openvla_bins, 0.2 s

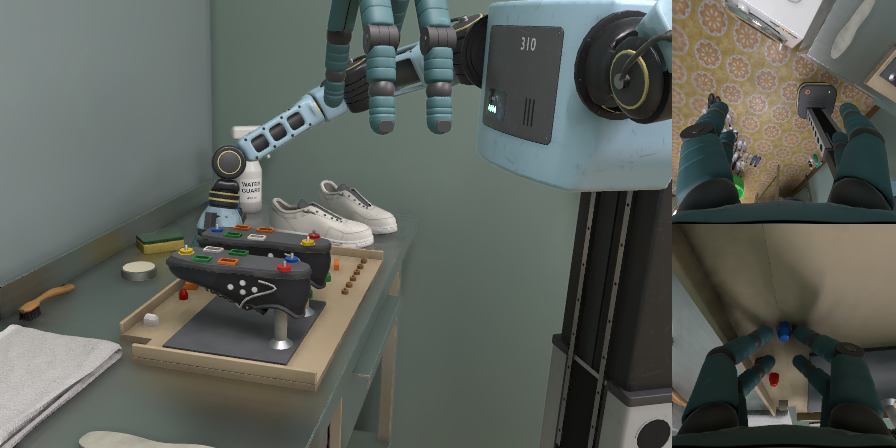R -237 100 1333, -13 99 4, 94 13 -32, 21, tips 18 -18 131, 19 18 131, -19 18 131, -19 -18 131. L 31 -87 480, -3 96 28, -23 -28 93, 112, tips 19 66 131, 19 -66 131, -19 -66 131, -19 66 131. Base. Camera 1413, 3 -96 -28

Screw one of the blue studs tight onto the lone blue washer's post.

129 128 129 128 128 128 0 128 144 119 128 104 112 128 103 111 128 153 112 128 128 128 128 128 128 255 128 128 128 128 128 128 128 128 128 128 128 128 128 128 128
